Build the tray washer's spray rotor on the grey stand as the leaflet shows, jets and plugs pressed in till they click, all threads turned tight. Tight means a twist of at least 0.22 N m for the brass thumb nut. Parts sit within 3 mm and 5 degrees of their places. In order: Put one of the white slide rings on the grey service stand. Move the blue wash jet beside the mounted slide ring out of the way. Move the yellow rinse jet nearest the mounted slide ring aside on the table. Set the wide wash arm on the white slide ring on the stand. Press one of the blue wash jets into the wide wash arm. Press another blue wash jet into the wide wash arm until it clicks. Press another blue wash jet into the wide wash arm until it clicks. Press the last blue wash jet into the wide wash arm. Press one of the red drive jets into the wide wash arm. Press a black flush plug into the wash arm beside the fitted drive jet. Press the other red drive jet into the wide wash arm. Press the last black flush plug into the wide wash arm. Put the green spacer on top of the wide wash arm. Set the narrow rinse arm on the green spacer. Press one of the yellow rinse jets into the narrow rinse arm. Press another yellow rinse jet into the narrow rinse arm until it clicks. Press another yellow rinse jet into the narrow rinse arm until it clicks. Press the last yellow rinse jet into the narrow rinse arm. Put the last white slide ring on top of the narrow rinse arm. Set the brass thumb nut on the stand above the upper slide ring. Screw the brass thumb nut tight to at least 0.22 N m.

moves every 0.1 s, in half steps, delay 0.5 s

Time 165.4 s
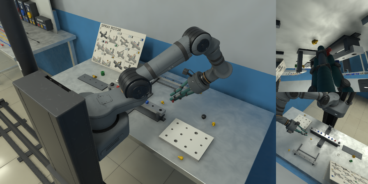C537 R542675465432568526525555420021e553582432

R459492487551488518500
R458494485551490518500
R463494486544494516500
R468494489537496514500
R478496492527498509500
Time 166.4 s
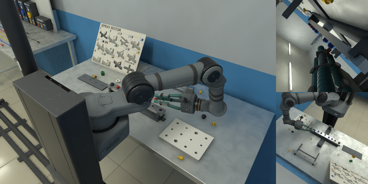C537 R520671458410513542510599493021e564607422

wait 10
R497502490
R494504479502500499500
R492504478
R492504481500500497500
R494504487
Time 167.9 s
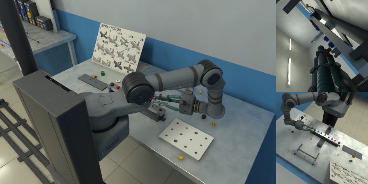C537 R519671458410509542509600498021e565609422

R498504491
R500506497
R500508500
R500508500
R500508500
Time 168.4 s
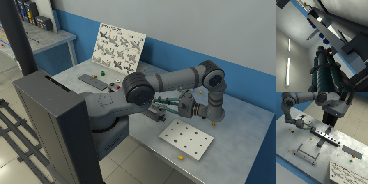C537 R517672453410511543511599498021e566608418

R500508500
R500510500
hold
hold
hold
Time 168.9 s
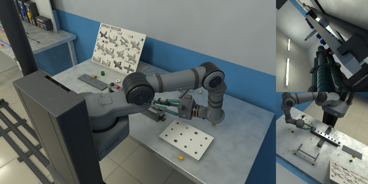C537 R517674453410510543511599498021e566610418

hold
hold
hold
hold
hold
hold
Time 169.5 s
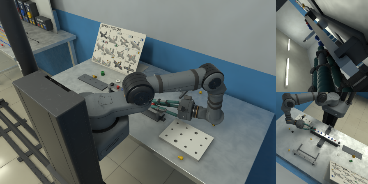C537 R517675453410511543511599498021e566612418

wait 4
R502500499502500499510
R502500499502498499508
R500490500
R498482501500500500478
R494486502
R493494503
R497500503
R498504501
R500506500
